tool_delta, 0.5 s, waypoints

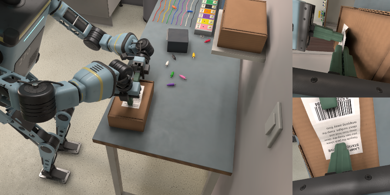R -65 874 743, 13 98 15, 97 -10 -21, 0. L -48 862 824, -21 25 -95, 6 97 24, 1. Base. Camera 1760, 0 75 66, 100 0 0

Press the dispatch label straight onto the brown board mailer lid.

R498499507501500500501 L500501492500501499512 B501500500
